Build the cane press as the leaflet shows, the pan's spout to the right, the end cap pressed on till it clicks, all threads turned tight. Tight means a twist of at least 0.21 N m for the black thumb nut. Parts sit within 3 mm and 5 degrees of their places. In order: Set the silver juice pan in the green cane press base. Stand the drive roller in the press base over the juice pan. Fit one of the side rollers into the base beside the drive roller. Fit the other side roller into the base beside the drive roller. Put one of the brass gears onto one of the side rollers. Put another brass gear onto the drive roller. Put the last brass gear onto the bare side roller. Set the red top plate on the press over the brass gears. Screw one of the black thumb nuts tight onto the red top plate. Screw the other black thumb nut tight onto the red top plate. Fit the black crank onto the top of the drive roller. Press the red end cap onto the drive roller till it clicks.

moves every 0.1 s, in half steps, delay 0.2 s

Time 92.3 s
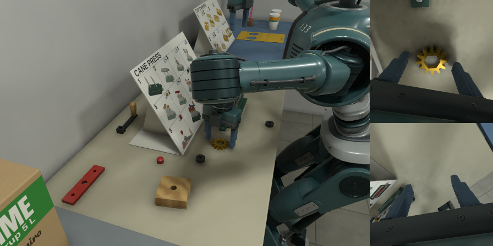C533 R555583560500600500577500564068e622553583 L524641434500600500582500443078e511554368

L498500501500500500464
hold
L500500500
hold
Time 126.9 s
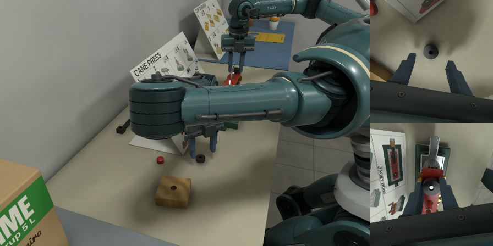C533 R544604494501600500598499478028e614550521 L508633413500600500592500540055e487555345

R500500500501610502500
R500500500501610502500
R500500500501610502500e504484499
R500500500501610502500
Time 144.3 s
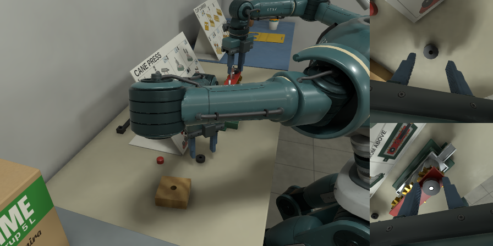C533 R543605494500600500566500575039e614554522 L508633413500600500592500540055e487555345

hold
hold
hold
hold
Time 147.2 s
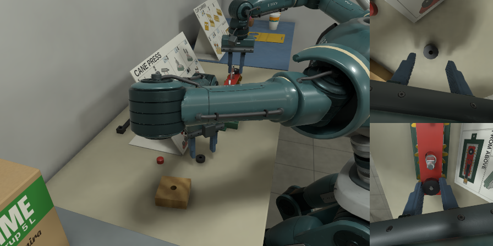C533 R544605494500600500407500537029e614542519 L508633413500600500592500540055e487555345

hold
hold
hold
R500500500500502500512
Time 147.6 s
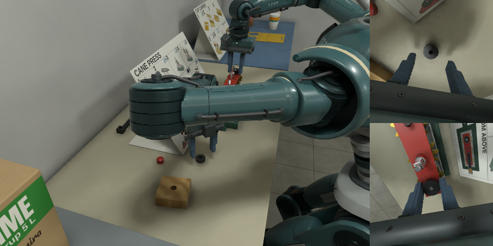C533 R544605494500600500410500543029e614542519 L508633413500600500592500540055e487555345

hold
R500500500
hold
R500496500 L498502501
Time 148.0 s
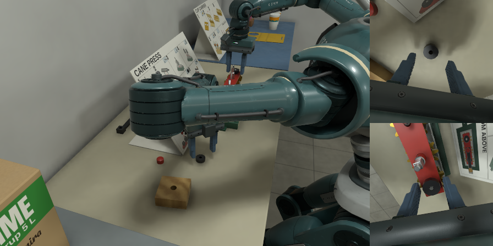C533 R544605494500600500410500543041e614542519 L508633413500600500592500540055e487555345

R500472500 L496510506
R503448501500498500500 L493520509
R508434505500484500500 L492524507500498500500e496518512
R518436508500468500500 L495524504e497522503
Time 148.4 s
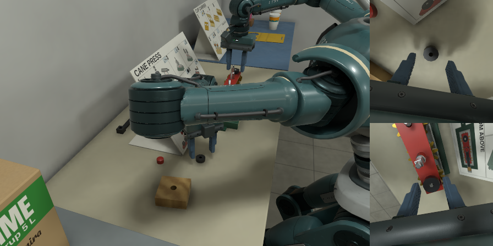C533 R544599494500600500410500543041e615539519 L508635415500600500592500540055e486555347

R527460513500452500500e529486504 L499524503
R534484515500442500500 L501522502500500500462
R535496519501438497500 L500514500
R535500519501436497500
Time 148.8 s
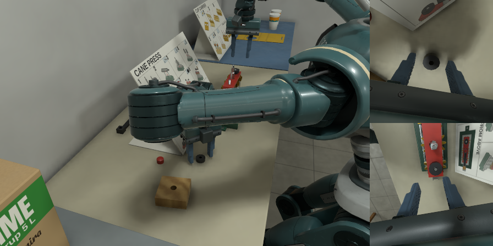C533 R549590497499600500401499511041e621536520 L507641415500600500591500541049e486559349

R534498517500436500500
R537498518500436500500
R537498518500436500500
R535498519500436500500
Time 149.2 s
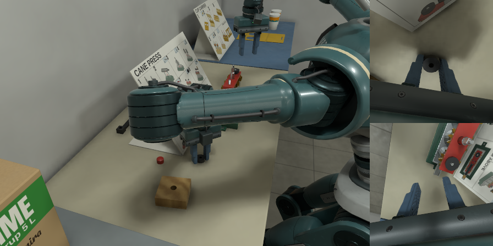C533 R558590501500600500409500459041e629540522 L507641415500600500591500541028e486559349

R535496519502436499500
R535496519502436499500
R535496519499436498500
R535498519499436498500e536508504 L500498500
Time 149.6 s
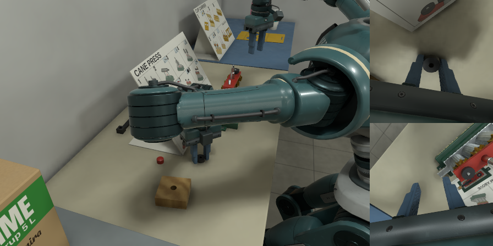C533 R565589505500600500438500421041e637543524 L507641415500600500591500541028e486559349

R535498519500438500500e535506502 L500482500
R537496518500436500500 L501464504
R537496518500436500500 L501452525
R534496517502436499500 L503446546
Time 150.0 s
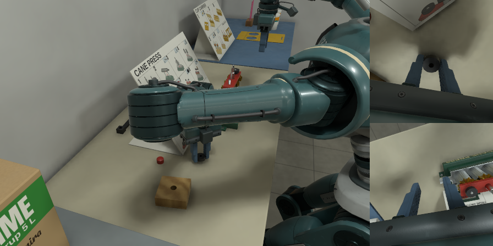C533 R572588509500600500476500403041e645545525 L507637415500600500591500541028e486557348

R535496519502436499500 L504440567
R535496519500436500500 L504438578
R535494519499436498500 L505436581
R535494519499436498500 L508438583
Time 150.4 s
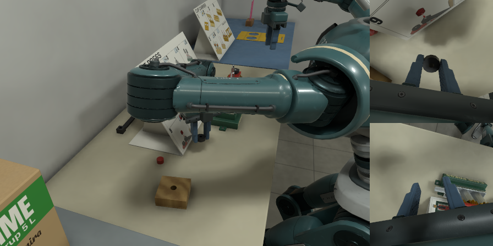C533 R581587513500600500529500404041e653548525 L508623431500600500591500541028e484551360

R534494517500436500500e536508495 L512440583
R537496518500436500500e536506493 L519444583
R537496518502436499500e531506492 L529446581501498502500
R535494519502438499500e531508492 L537452580e526466584
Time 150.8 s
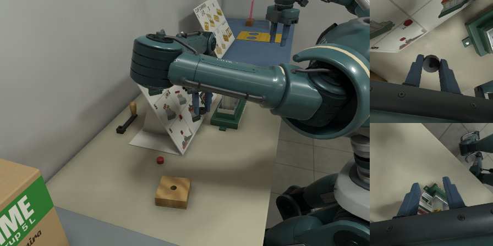C533 R587586517500600500565500424041e660550524 L510611447501600500591500541028e485545377

R535494519500436500500e531508492 L548458580e531470587
R535494519500436500500 L555464577e535478585
R536494516500436500500 L560472573e538484582
R536494516499436498500 L561478564e539490573
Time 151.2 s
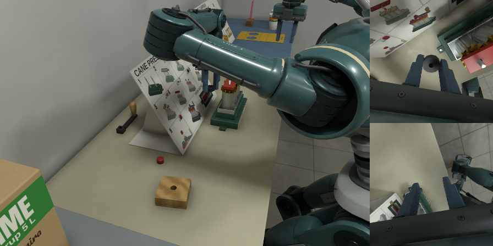C533 R596585521499600500595501468041e667552522 L522601466500600500591500542028e492538395

R534494517501436497500 L556484551e535490559
R532496518502440499500 L544490537500498500500
R527496515500450500500 L522494519
R521498511500464500500
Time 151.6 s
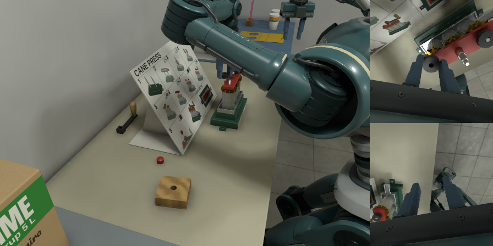C533 R603584525500600500599500513041e673554520 L533598476500600500590501543028e499536409

R510498505500480500500
R503498501
hold
hold
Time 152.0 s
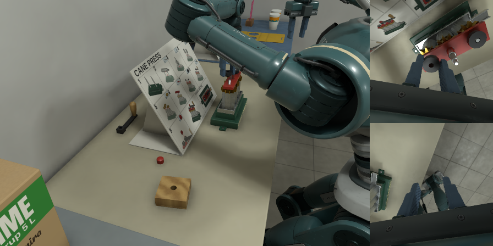C533 R605583526500600500597500525041e676555519 L533598476500600500590500543028e500536409

L506502487
L510504477
L508508482
L503512492
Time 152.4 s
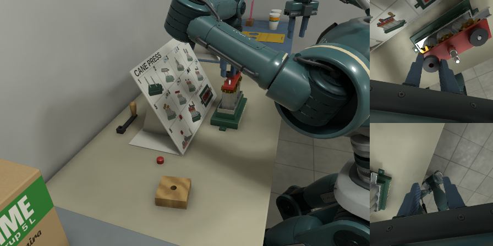C533 R605583526500600500597500525041e675555519 L534599474500600500590500543028e499536408

L501514497499500498500
L500514500
L500514500
L500514500
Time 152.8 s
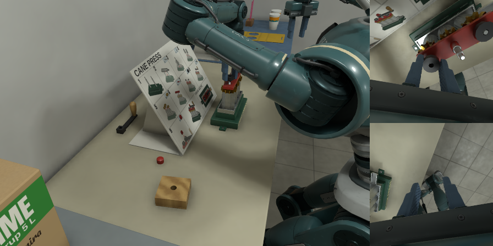C533 R605583526500600500597500525041e675555519 L534601473500600500590500543028e498537408

L500510500
hold
hold
L500504500500544500500
L500504500500588500500e496514501
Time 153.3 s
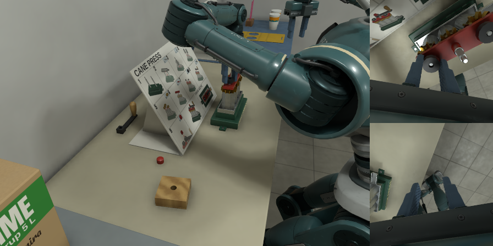C533 R605583526500600500597500525041e675555519 L534603473500600500590500543028e498538408

L500504500500608500500
L500504500500608500500e496514501
L500504500499610498500
L500502500499608498500
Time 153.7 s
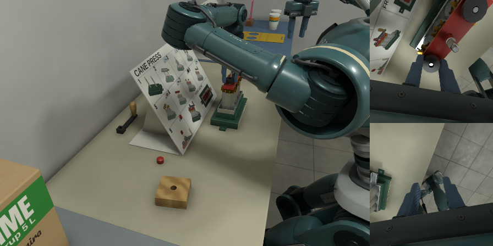C533 R605583526500600500597500525041e675555519 L535603473500600500596500473028e497541408

L500502500501610497500e494520502
L500502500499608498500
L500502500499608498500e496514501
L500502500499608498500
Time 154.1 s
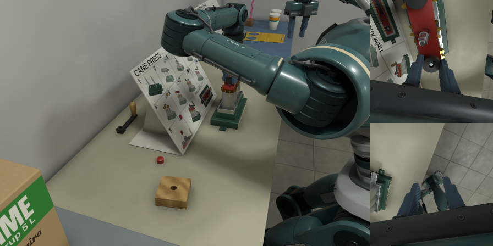C533 R605583526500600500597500525041e675555519 L535603473499600500548500412028e496545409

L500502500499608498500
L500502500499608498500e498512501
L500502500499606498500
L500502500499606498500
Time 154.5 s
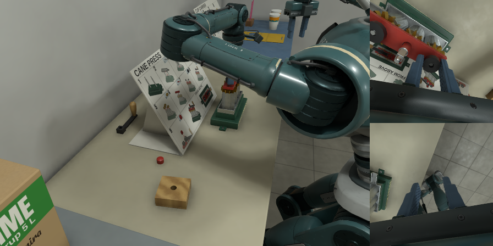C533 R605583526500600500597500525041e675555519 L535603472499600500479500402028e495548409

L500502500499608498500e499512503
L500502500499608498500
L500502500499606498500
L500502500499606498500e498510501
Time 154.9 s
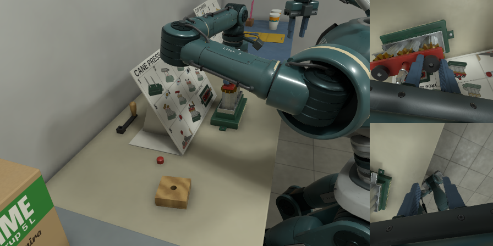C533 R605583526500600500597500525041e675555519 L535603472500600500415500447028e495550409

L501502502499608498500
L501502502500600500500
L501502502500564500500
hold
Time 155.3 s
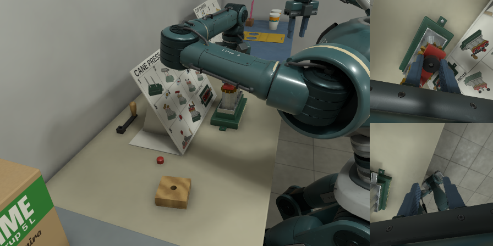C533 R605583526500600500597500525041e675555519 L534603472499600500405499531028e494553409

hold
hold
L501502502499500498511
hold
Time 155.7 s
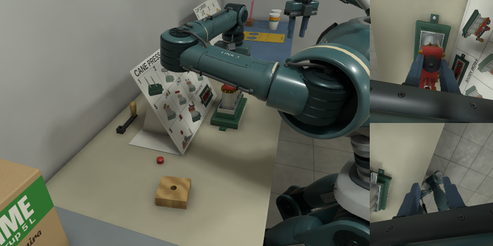C533 R605583526500600500597500525041e675555519 L534603472499600500409499540028e494553409

hold
hold
L500498500500474500500e503490501
L500498500500430500500
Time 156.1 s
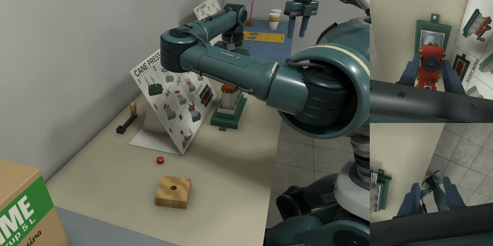C533 R605583526500600500597500525041e675555519 L535603473500600500409500541039e494554409

L500500500501400502500
L499500498499390503500e501486497
L500500500500390500500
L500500500500390500500
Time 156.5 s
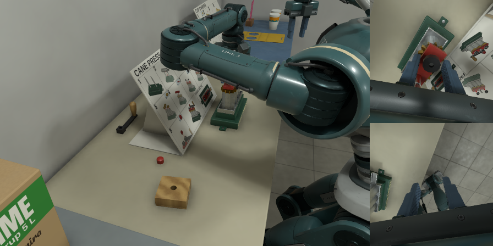C533 R605583526500600500597500525041e675555519 L535603472500600500402500478039e495551409

L500500500500390500500e501486497
L500500500500390500500
L500500500500390500500
L500500500498390501500e504484500
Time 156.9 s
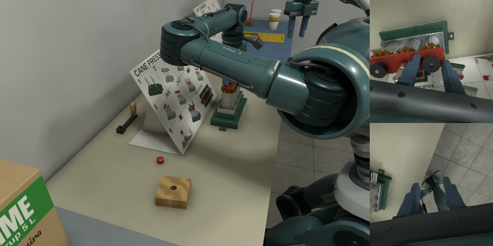C533 R605583526500600500597500525041e675555519 L535603473500600500450500414039e495549409

L500500500498388501500
L500500500501388502500
L500500500501390502500e504484499
L500498500500390500500
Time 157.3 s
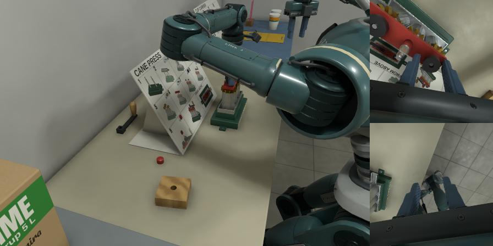C533 R605583526500600500597500525041e675555519 L535603473500600500529500404039e496546408

L500500500500388500500
L500500500500390500500e503484497
L500500500498390501500
L500500500498390501500e506480498
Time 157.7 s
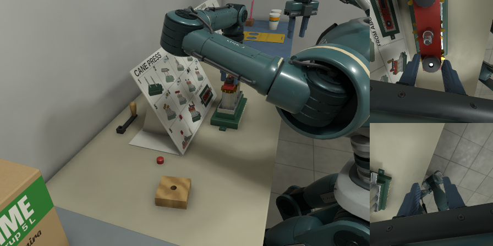C533 R605583526500600500597500525041e675555519 L535603473500600500590500457039e496543408

L500500500500390500500
L500500500501390502500
L500500500500390500500e508478499
L500500500500390500500
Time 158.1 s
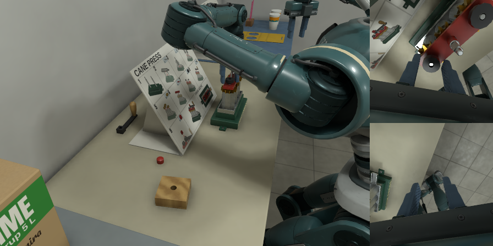C533 R605583526500600500597500525041e675555519 L534603473500600500593500537039e498539408

L500500500501390502500
L500500500498390501500e511478500
L500498500500390500500
L500500500501388502500e512474498
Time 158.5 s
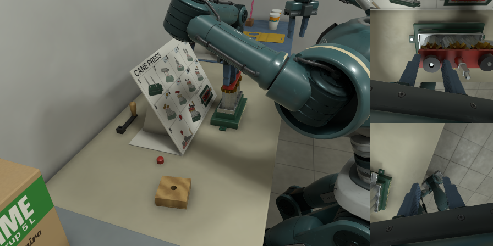C533 R605583526500600500597500525041e675555519 L534603473500600500527500596039e500534408

L500500500501390502500
L500500500500390500500e517472500
L500500500500414500478
L500500500500458500500
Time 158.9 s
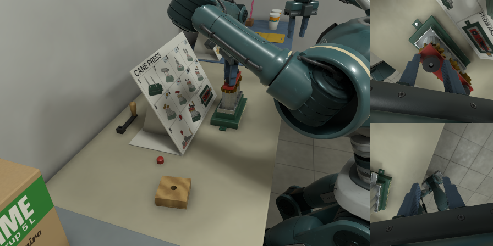C533 R605583526500600500597500525041e675555519 L535603473500600500457500590039e503528408

hold
hold
hold
hold
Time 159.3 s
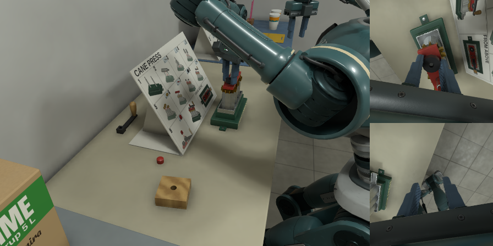C533 R605583526500600500597500525041e675555519 L535603473500600500441500581028e504527408

L500500500500524500500
L500500500500568500500
L500500500499600498500e485524499
L500500500499610498500
L500500500499610498500
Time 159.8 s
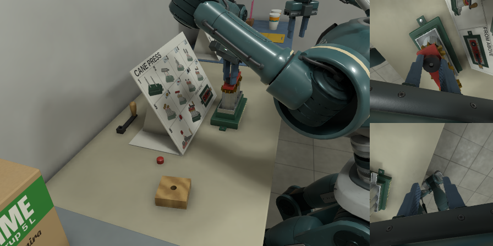C533 R605583526500600500597500525041e675555519 L535603473500600500470500595028e502530408

L500500500499610498500e489522500
L500500500499608498500
L500500500499610498500
L500500500499610498500e492520501
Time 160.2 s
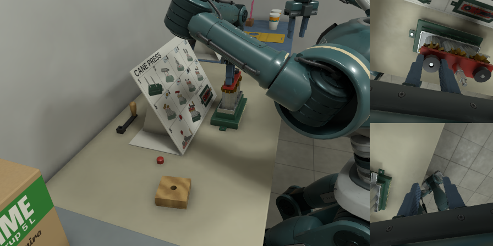C533 R605583526500600500597500525041e675555519 L535603473499600500558500582028e499535408

L500500500499612498500
L500500500499612498500
L500500500499610498500e494516500
L500498500499610498500
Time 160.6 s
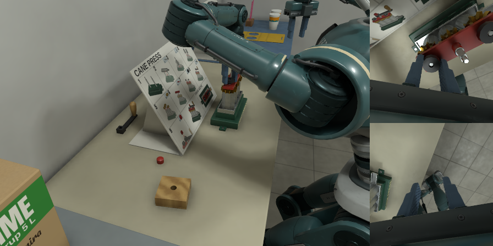C533 R605583526500600500597500525041e675555519 L535603473499600500599501514028e497540408

L500498500499610498500
L500498500499610498500e494518500
L500498500499610498500
L500498500499610498500e496512500
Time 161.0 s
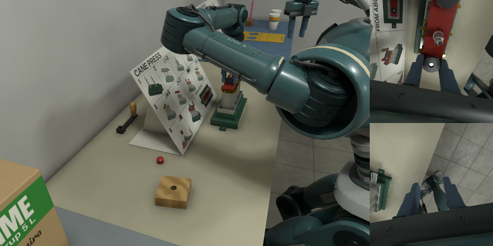C533 R605583526500600500597500525041e675555519 L535603473499600500584501445028e496544408

L500498500499610498500
L500498500499610498500
L500498500499610498500e498512501
L500498500497610499500
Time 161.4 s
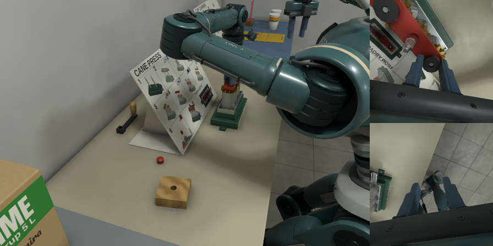C533 R605583526500600500597500525041e675555519 L534603473499600501507501400028e495547409

L500498500497610499500
L500498500499612498500e499510503
L500498500499610498500
L500498500500610500500
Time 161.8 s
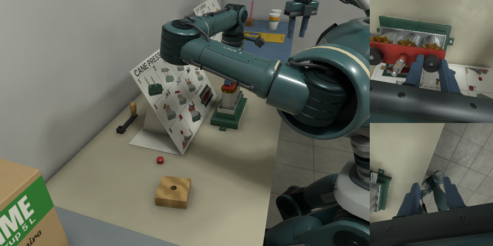C533 R605583526500600500597500525041e675555519 L535603473500600500439500420028e495550409

L500498500500612500500e501506504
L500498500499610498500
L500498500499610498500
L500498500500586500500
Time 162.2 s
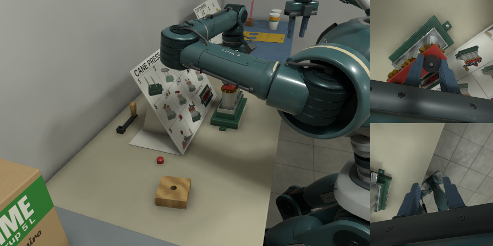C533 R605583526500600500597500525041e675555519 L535604473500600500400500490028e495552409

L500498500500542500500
hold
hold
hold
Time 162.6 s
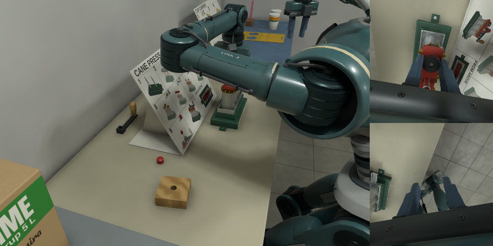C533 R605583526500600500597500525041e675555519 L535604472500600500408500538028e494554409

hold
hold
L500496500
hold
hold
L500496500500500500511
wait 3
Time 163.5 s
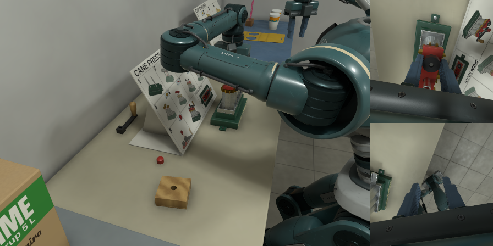C533 R605583526500600500597500525041e675555519 L535603473500600500408500538038e494553409

L500502500500476500500e499494496
L500502500500432500500
L500500500500402500500e502488499
L500500500500392500500
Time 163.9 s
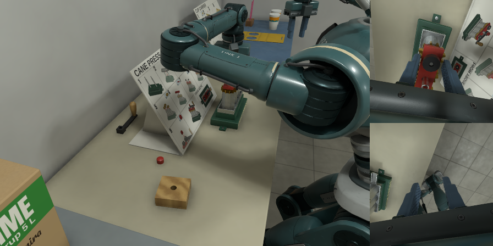C533 R605583526500600500597500525041e675555519 L535603473500600500400500506039e495553409

L500500500500390500500
L499500498500390500500e501486497
L500500500500390500500
L500500500498388501500
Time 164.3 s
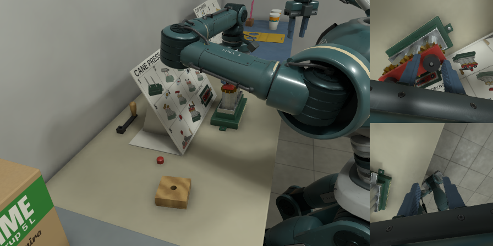C533 R605583526500600500597500525041e675555519 L534603472500600500427500431039e495550409

L502500499498390501500e505484502
L500500500501390502500
L500500500501390502500
L499500498500390500500e504484499
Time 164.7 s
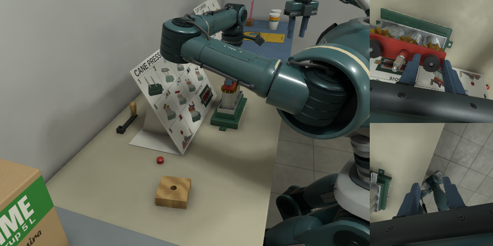C533 R605583526500600500597500525041e675555519 L535603473500600500501500400039e495547409

L500500500500390500500
L500500500500390500500
L500500500500388500500
L500500500500388500500e506480500
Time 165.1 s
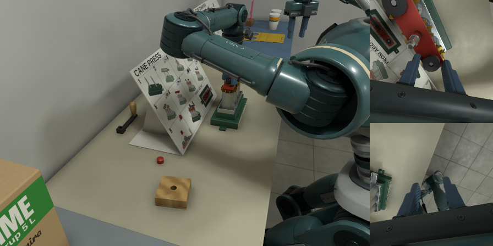C533 R605583526500600500597500525041e675555519 L535603472500600500574500432039e496544408

L500500500498388501500
L500500500498390501500
L500500500500392500500e506480498
L500500500501390502500
